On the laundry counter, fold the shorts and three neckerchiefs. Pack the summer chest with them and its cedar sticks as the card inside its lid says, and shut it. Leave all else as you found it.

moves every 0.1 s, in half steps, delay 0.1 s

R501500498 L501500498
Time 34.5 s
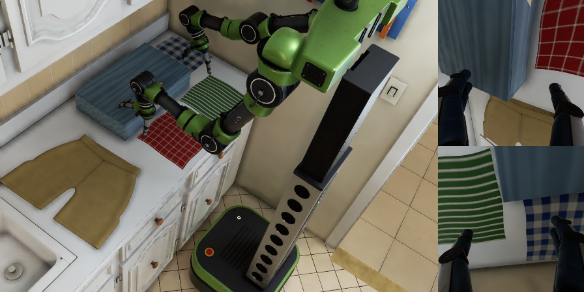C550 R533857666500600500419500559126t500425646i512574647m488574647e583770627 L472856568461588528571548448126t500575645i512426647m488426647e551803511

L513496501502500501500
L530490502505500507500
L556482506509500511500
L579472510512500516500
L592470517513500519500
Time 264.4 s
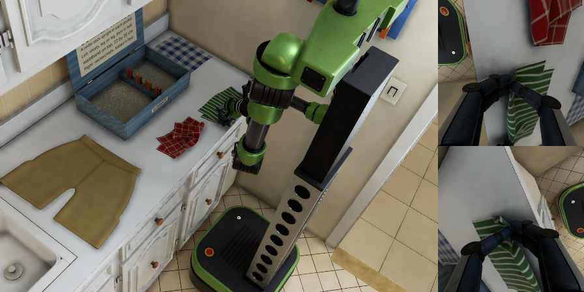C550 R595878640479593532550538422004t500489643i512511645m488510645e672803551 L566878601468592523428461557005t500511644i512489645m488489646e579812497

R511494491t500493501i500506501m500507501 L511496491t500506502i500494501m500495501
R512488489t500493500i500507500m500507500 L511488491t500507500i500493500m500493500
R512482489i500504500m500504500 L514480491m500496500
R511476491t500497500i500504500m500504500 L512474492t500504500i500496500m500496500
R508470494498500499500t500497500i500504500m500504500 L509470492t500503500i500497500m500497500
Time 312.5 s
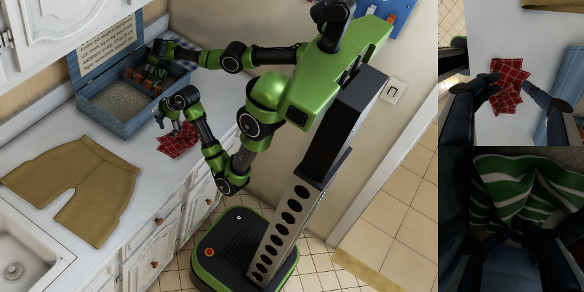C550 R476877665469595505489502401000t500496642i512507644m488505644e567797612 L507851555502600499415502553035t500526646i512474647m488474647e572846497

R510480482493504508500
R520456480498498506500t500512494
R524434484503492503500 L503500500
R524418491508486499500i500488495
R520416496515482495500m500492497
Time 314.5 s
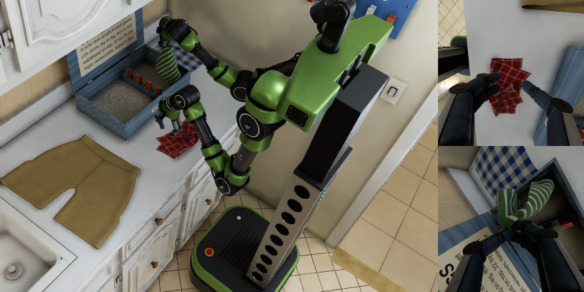C550 R494818653481590539543544421000t500497642i512506645m488502643e583822597 L507851555502600499415502553035t500526646i512474647m488474647e571846498

R553422470509474511500
R558424476511480509500
R565432483508488507500
R575442491506494502500
R583452496501500498500
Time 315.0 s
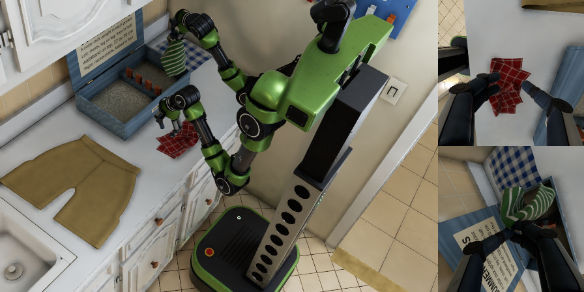C550 R507802649469586541551552431000t500497642i512506645m488502643e589827596 L507851555502600499415502553035t500526646i512474647m488474647e571846498

R590462497
R595470498495506496500i500487494
R596478496494506495500
R597482495492506493500
R599490493490504494500
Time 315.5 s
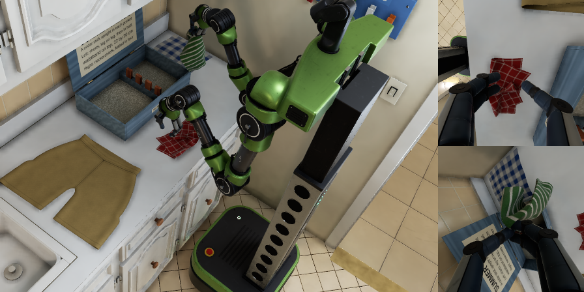C550 R527795648472587540550549428000t500497642i512506645m488502643e593829598 L507851555502600499415502553035t500526646i512474647m488474647e571846498

R583498496489498501500
R556506496486490509500
R527506494489482519500
R502502489489480525500
R485494481491478529500
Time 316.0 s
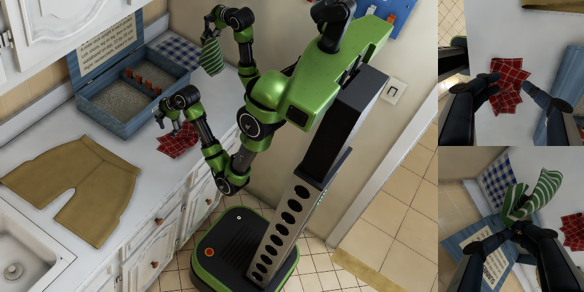C550 R537795647462588530552547428000t500497642i512506645m488502643e600833601 L508851555502600499415502553035t500526646i512474647m488474647e571846498

R476488476489480530500
R471482472488480532500
R471478469488480532500
R472472468487480533500
R475470465487480533500
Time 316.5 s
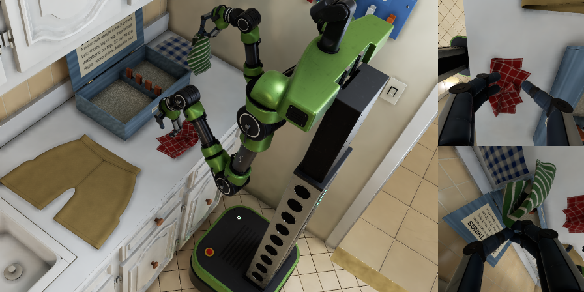C550 R531791641439578515551553432000t500497642i512506645m488502643e605835602 L507851555502600499415502553035t500526646i512474647m488474647e571846498

R476468463485482532500
R478466462485482532500
R479462460485482532500
R482460460484482531500
R486458458484482531500
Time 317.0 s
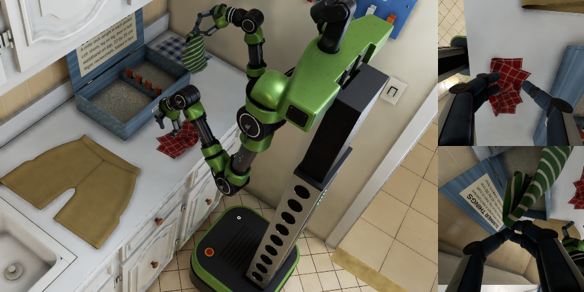C550 R525783632421562498547557432000t500497642i512507645m488502643e608836602 L507851555502600499415502553035t500526646i512474647m488474647e571846498

R489458458482482530500
R492456458482480530500
R493454459482480530500
R497454460482482530500
R500452460479482530500
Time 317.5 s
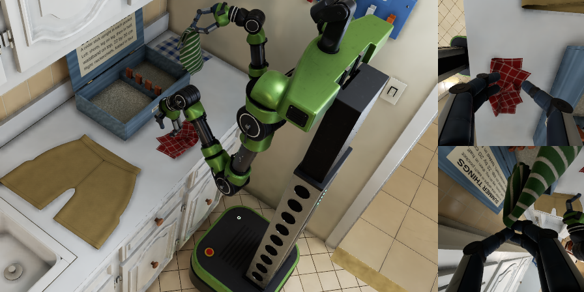C550 R522772623412542479544558431000t500497642i512507645m488502643e610837602 L507851555502600499415502553035t500526646i512474647m488474647e571846498

R505450461479482530500
R507448461479480527500
R512448462479480527500
R513448464479480527500
R516448466479480527500
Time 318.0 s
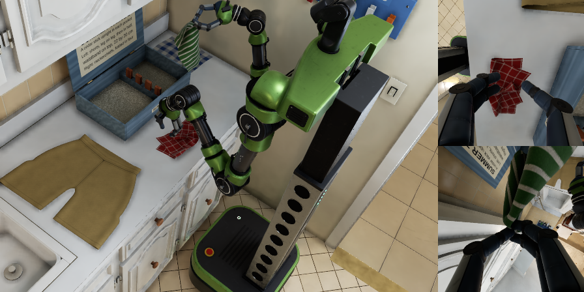C550 R523760614410518461542555428000t500497641i512507645m488502643e611838602 L507851555502600499415502553035t500526646i512474647m488474647e571846498

R519448466479480527500
R522448469478480526500
R525448471478480526500
R528448474476480524500
R530448475476480524500
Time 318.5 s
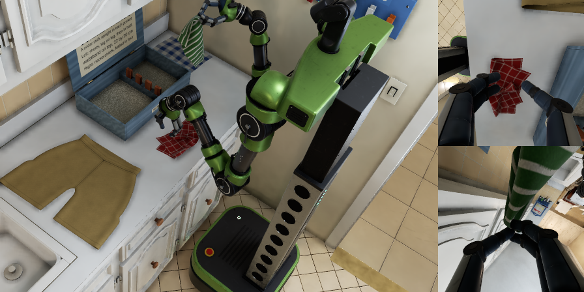C550 R528748608416493447543551425000t500497641i512507646m488503643e613838602 L507851555502600499415502553035t500526646i512474647m488474647e571846498

R533450478476480524500
R534450479476478524500
R537450482476478524500
R540450485476478524500
R543452487477480523500
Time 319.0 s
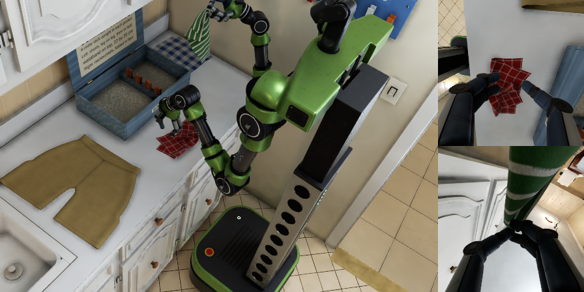C550 R536736603428468438546545424000t500497641i512507646m488503643e614839602 L507851555502600499415502553035t500526646i512474647m488474647e571846498

R543452490477478523500
R546454493477478523500t500512494
R546454496476478524500
R548458500475478523500
R550458501476478521500m500491496
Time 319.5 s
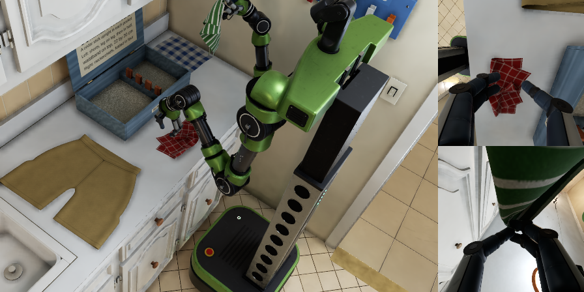C550 R546725602446446435552540424000t500498641i512507646m488503644e615839602 L507851555502600499415502553035t500526646i512474647m488474647e571846498

R541468502481482518500
hold
R510496501496496505500
hold
R501502498
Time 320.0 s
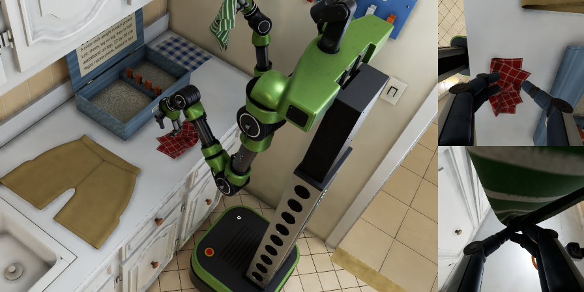C550 R551720603456437436554538425000t500498641i512507646m488503644e615839602 L507851555502600499415502553035t500526646i512474647m488474647e571846498

hold
hold
R503500497
R501500496
hold
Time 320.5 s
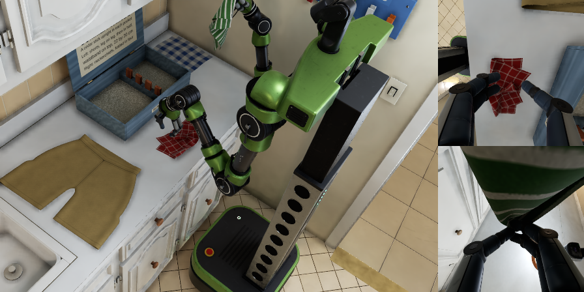C550 R551720602456437436554538425000t500498641i512507646m488503644e615839602 L507851555502600499415502553035t500526646i512474647m488474647e571846498

hold
R503502497
hold
hold
R519488503492492506500
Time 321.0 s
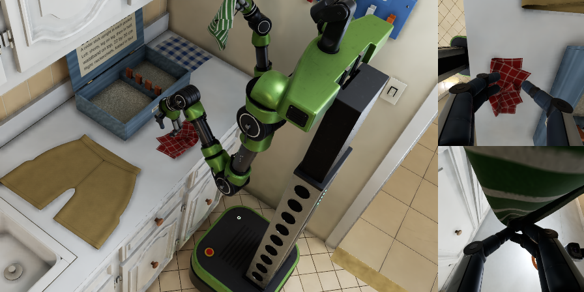C550 R551720602456437436554538425000t500498641i512507646m488503644e615839601 L507851555502600499415502553035t500526646i512474647m488474647e571846498

R536476508484484515500
R550468512477478520500
R555468513476478521500
R555468516476476521500
R554470518477476520500
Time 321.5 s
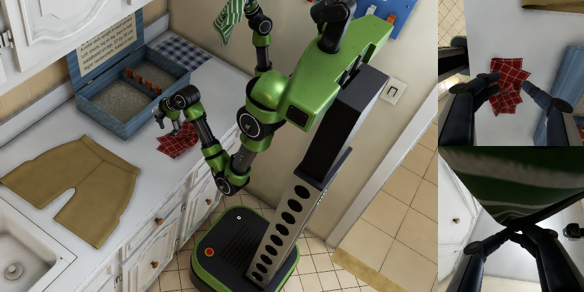C550 R560714605474423442560534428000t500498641i512507646m488503644e616840601 L508851555502600499415502553035t500526646i512474647m488474647e571846498

R552474522477476520500
R554476523476476521500
R554478526476476521500
R553480528476476521500t500512494
R552484532476476521500
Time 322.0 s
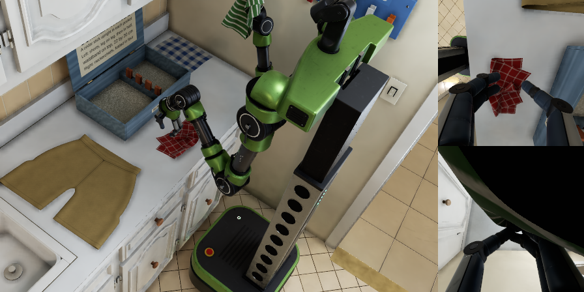C550 R572708611496412454568532434000t500498641i512507646m488503644e617840601 L508851555502600499415502553035t500526646i512474647m488474647e571846498

R552486535476476521500
R551490536477476520500i500485493
R551492536477476520500
R548494539477476520500
R545496540477476520500
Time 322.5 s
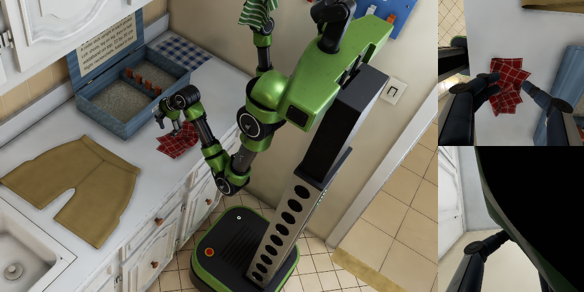C550 R584705620517406471575532441000t500498641i512508646m488503644e617840601 L508851555502600499415502553035t500526646i512474647m488474647e571846498

R538500536481480518500
R533502529484484515500
R529504525485486514500
R527504527485486514500
R532504533481482515500m500490495
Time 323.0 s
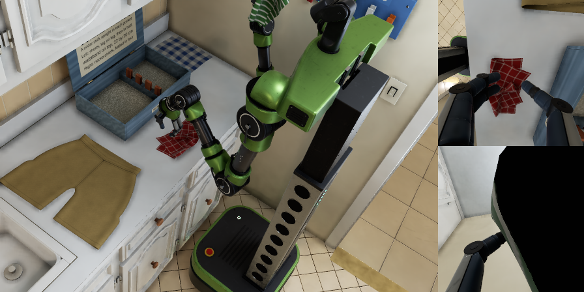C550 R591705628531406486578534447000t500498641i512508646m488503644e618840601 L508851555502600499415502553035t500526646i512474647m488474647e571846498

R535508542480478517500
R536512547477476520500
R534514549477476520500
R533518550476476521500
R533520550476476521500
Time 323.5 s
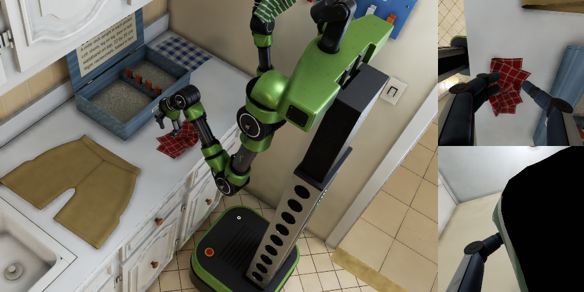C550 R598707639545411508582537456000t500498641i512508646m488503644e618840601 L508851555502600499415502553035t500526646i512474647m488474647e571846498

R530524550476478521500
R527526551476478521500
R525528551476476521500
R523530549476476521500
R520534550477478523500
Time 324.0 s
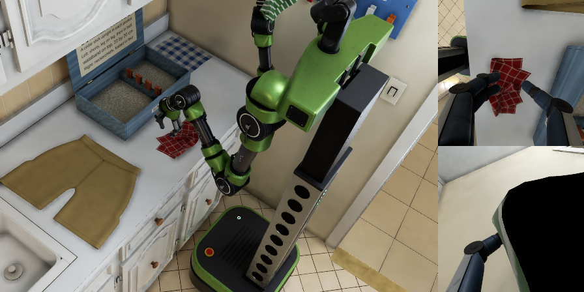C550 R604713651555423532582543463000t500498641i512508646m488503644e619840601 L508851555502600499415502553035t500526646i512474647m488474647e571846498

R517536547477478523500
R514538547476478521500
R513540546476478521500
R510542546475478523500
R509546545475478523500
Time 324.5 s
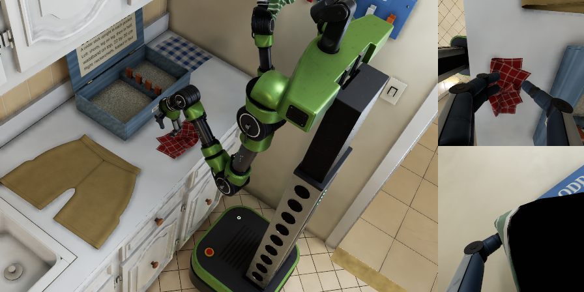C550 R607722662559440554580550468000t500498641i512508646m488503644e619841601 L508851555502600499415502553035t500526646i512474647m488474647e571846498

R504548544475478523500
R503550542475480523500
R501550541475480523500
R498552538475480523500
R495554536475480523500
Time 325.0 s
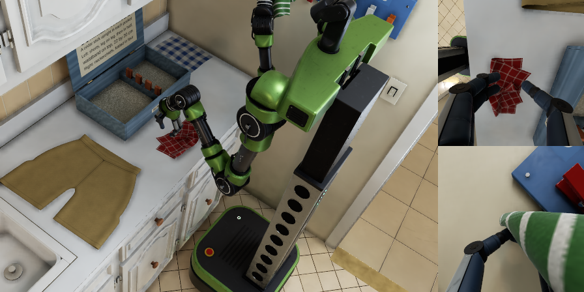C550 R607733672557462573576558470000t500498641i512508646m488503644e619841601 L508851555502600499415502553035t500526646i512474647m488474647e571846498

R494556534475480523500
R492556530475482523500
R491558529475482523500
R488560526473482522500
R485562524472482523500
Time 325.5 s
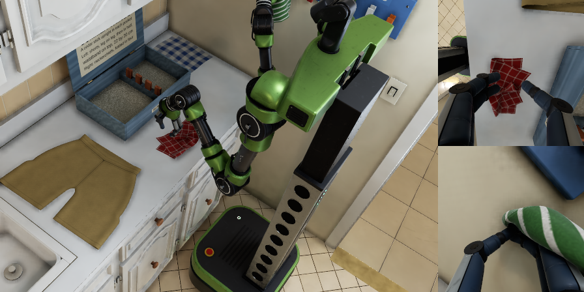C550 R605746680550486585570564469000t500498641i512508646m488503644e620841600 L507851555502600499415502553035t500526646i512474647m488474647e571846498

R484562521472482523500
R481562518472484523500
R481564515472484523500
R480564514470484522500
R479564511470484522500
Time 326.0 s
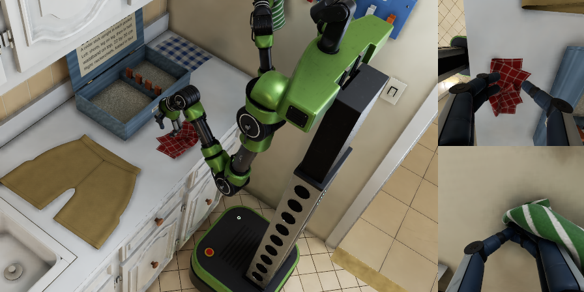C550 R600760684539513591563569463000t500498641i512507646m488503644e620841600 L507851555502600499415502553035t500526646i512474647m488474647e571846498

R479564508470486522500
R478564504470486522500
R474564499469486520500
R473564492469486520500
R472564489469488520500
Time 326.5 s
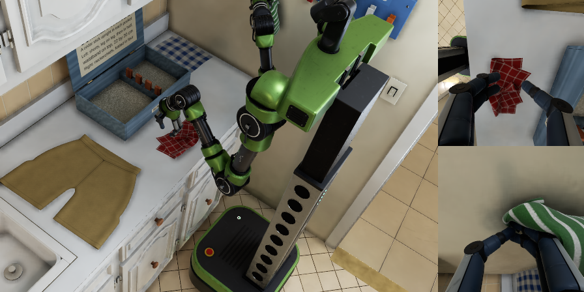C550 R594774685526539589556569454000t500498641i512507646m488503644e620841600 L508851555502600499415502553035t500526646i512474647m488474647e571846498

R472562486469488520500
R473562482467490519500
R472560478467490519500
R471560475467490519500
R473558471464490519500
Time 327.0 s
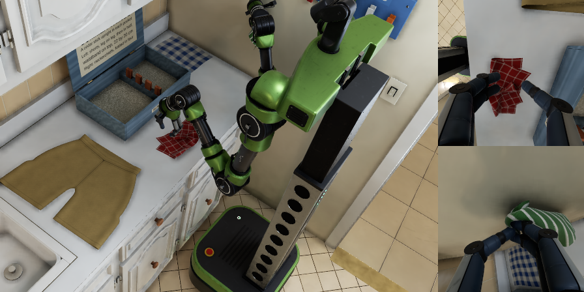C550 R587788681511562578550564442000t500499641i512507646m488503644e620841600 L508851555502600499415502553035t500526646i512474647m488474647e571846498

R474556466464492517500
R473554463464492517500
R475554459464494517500
R476552458464494517500
R477550453464494514500
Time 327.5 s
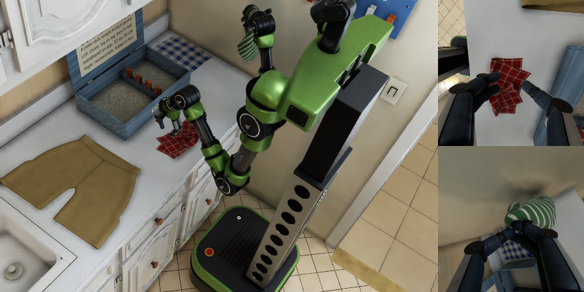C550 R581801672498581559546553429000t500499641i512507646m488503644e620841600 L507851555502600499415502553035t500526646i512474647m488474647e571846498

R480548450463494512500
R480546447463496512500
R482542444461496511500
R484538446465498509500
R490530454469498508500
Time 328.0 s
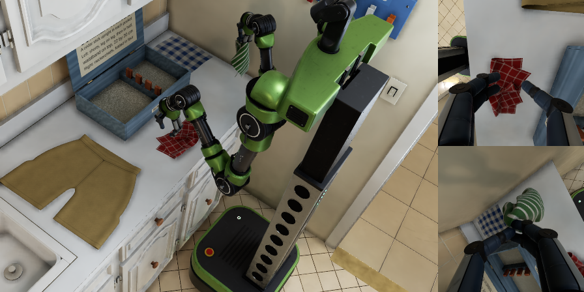C550 R576811660489593534545535418000t500499641i512507646m488503644e620841600 L508851555502600499415502553035t500526646i512474647m488474647e571846498

R493522465478498504500
R499512480
hold
hold
R501500498499500502500
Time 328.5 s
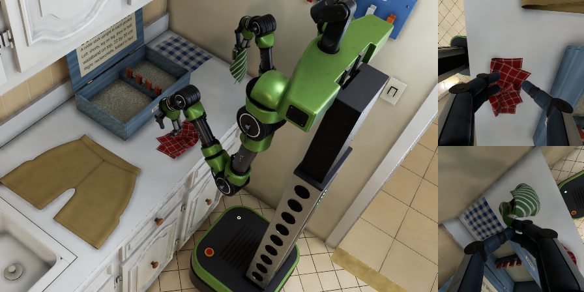C550 R575814656487596525545528415000t500499641i512507646m488503644e620841600 L508851555502600499415502553035t500526646i512474647m488474647e571846498

hold
hold
R501502498
hold
hold
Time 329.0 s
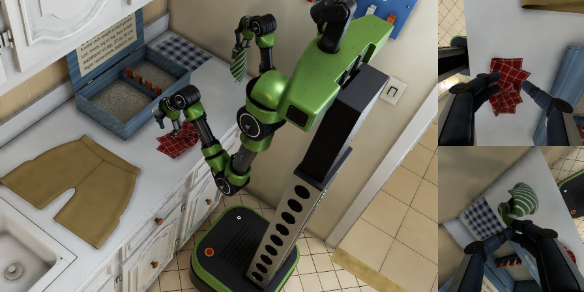C550 R575814656486596524545528415000t500499641i512507646m488503644e620841600 L508851555502600499415502553035t500526646i512474647m488474647e571846498

hold
hold
hold
hold
hold
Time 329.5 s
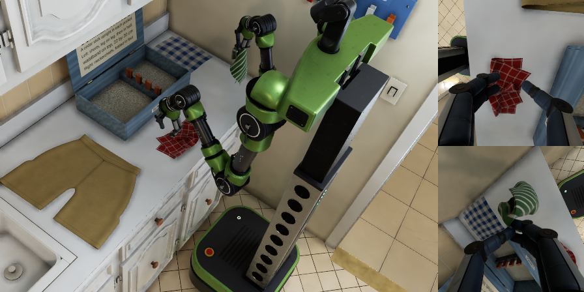C550 R575814656486596524545528415000t500499641i512507646m488503644e620841600 L508851555502600499415502553035t500526646i512474647m488474647e571846498

hold
hold
hold
hold
R506504502500504500500
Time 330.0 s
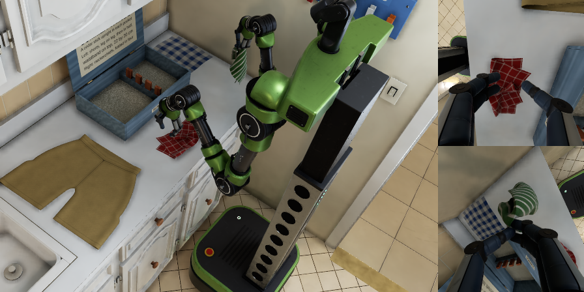C550 R575814656487596524545528415000t500499641i512507646m488503644e620841600 L508851555502600499415502553035t500526646i512474647m488474647e571846498

R512510505500510500500
R516518509498516499500
R519524509498520499500
R517528507498524499500
R516530503498524499500
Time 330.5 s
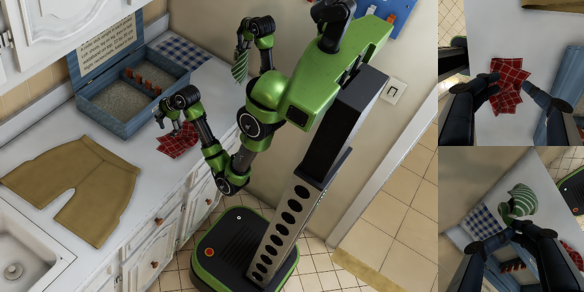C550 R578817658490596525535527410000t500499641i512507646m488503644e623842598 L508851555502600499415502553035t500526646i512474647m488474647e571846498

R511534499497524497500
R511534496497524497500
R507536492496522499500
R505538488496520499500
R499542480496516499500
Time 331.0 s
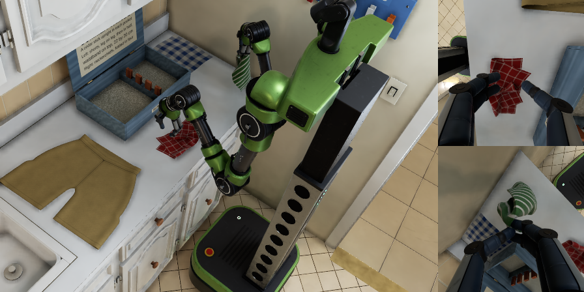C550 R579825657495597523519524405000t500498641i512507646m488503644e626843594 L507851555502600499415502553035t500526646i512474647m488474647e571846498

R492546472496516499500
R488548463494514500500
R483548459494514500500
R482548457494514500500
R482548457494514500500t500512493
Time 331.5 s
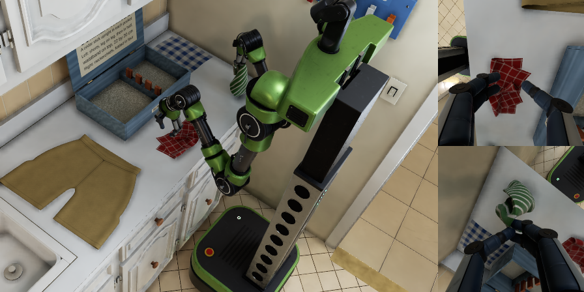C550 R576835650498598520508520402000t500498641i512507646m488503644e630845588 L508851555502600499415502553035t500526646i512474647m488474647e571846498

R483548459494512500500
R483546461494510500500
R483544461494508500500
R483544461494506500500
R483544461494506500500
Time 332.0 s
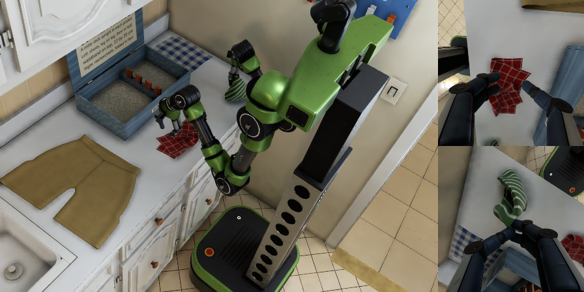C550 R572845641499599516501516401000t500498641i512507646m488503644e634845585 L508851555502600499415502553035t500526646i512474647m488474647e571846498

R485544463496506499500
R485542463496506499500
R483542461494506500500
R482540460496506502500
R482542460496506502500
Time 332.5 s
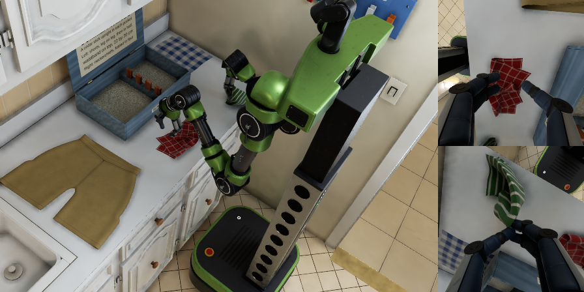C550 R569854633500599513496513401000t500498641i512507646m488503644e637846583 L508851555502600499415502553035t500526646i512474647m488474647e571846498

R482542460496506502500
R483542461
R482540460
R483540459500502500500
R483540459
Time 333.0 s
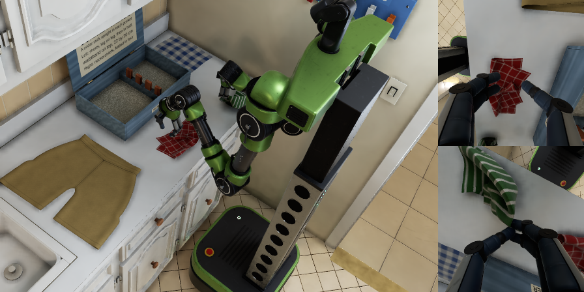C550 R564863624500599511493511401000t500498641i512507646m488503644e639846581 L508851555502600499415502553035t500526646i512474647m488474647e571846498

R483540459503500500500
R482538457
R482538457
R482538457
R483538459503500500500
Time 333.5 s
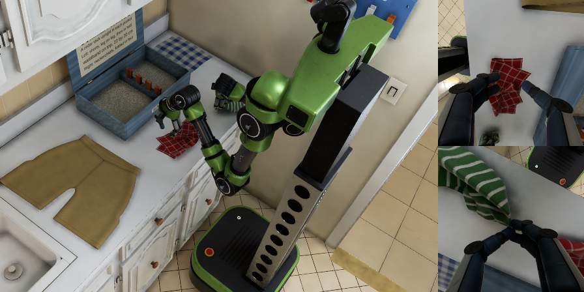C550 R560871615501599513493513401000t500498641i512507646m488503644e640846581 L508851555502600499415502553035t500526646i512474647m488474647e571846498

R486532464
R490524472
R493514483
hold
hold
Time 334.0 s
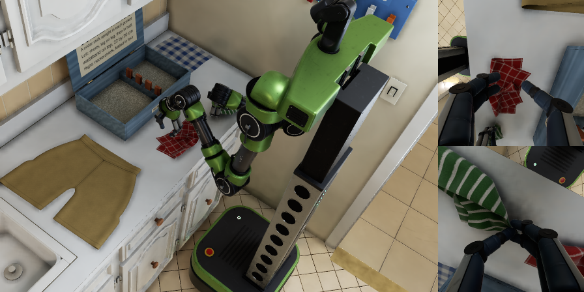C550 R558876609501599514493514401000t500498641i512507646m488503644e639846581 L508851555502600499415502553035t500526646i512474647m488474647e571846498

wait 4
R502502501
hold
hold
hold
Rt500512494
Rt500506497i500490495m500495498
Rt500495502i500499499m500504501
Rt500488504i500506500m500510503
Rt500486504i500507500m500510502
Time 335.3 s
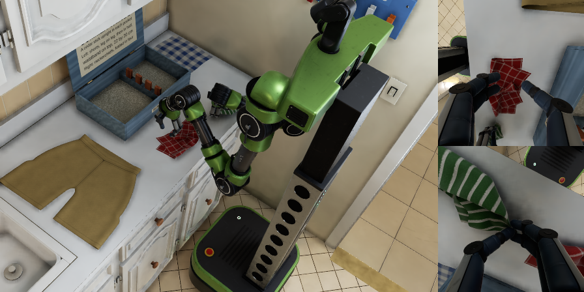C550 R558876610501599514493514401000t500495643i512508646m488506645e639846581 L508851555502600499415502553035t500526646i512474647m488474647e571846498

Rt500488503
Rt500495501
Rt500499500i500501500
Rt500498500i500503500m500504500
hold
hold
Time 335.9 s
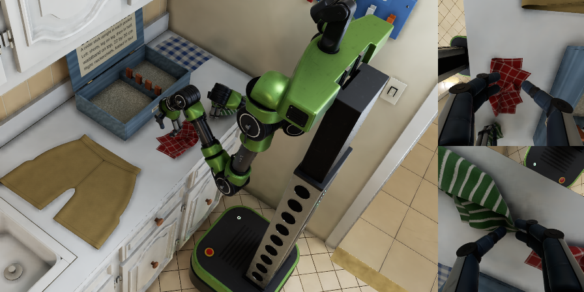C550 R558876610501599514493514401015t500483646i512516646m488516646e639846581 L508851555502600499415502553035t500526646i512474647m488474647e571846498

hold
Rt500497500i500504500m500503500
R501500498t500497500i500503500m500503500
R501496498t500496500i500504500m500504500
R501488498t500497500i500503500m500503500
R502478501t500496500i500504500m500504500 L503502503
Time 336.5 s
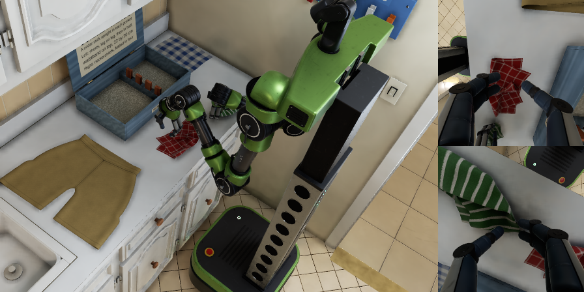C550 R558875610501599514493514401025t500478646i512521646m488521646e639846581 L508851555502600499415502553035t500526646i512474647m488474647e571846498

R506468505 L514502515
R511460512t500496500i500504500m500504500 L529504531
R520454526500498500500 L549506553
R528452538498494499500 L566508571498502499500
R536462547496486499500 L575510584
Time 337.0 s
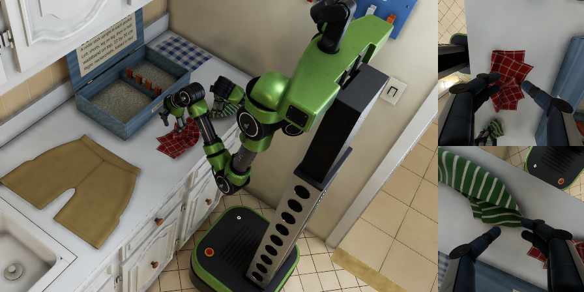C550 R560866613501599514495514401034t500474646i512525647m488525647e638846581 L514852564501600498416502554035t500526646i512474647m488474647e572845499

R540472554493478499500t500499500i500501500m500501500 L578512587500504500500
R546482559493474499500i500501500m500501500 L579514585
R552486565493472499500t500498500i500502500m500502500 L581516584501504498500t500501500
R557490569493472499500 L582516582501504498500
R560492574490472499500 L582516582501506498500
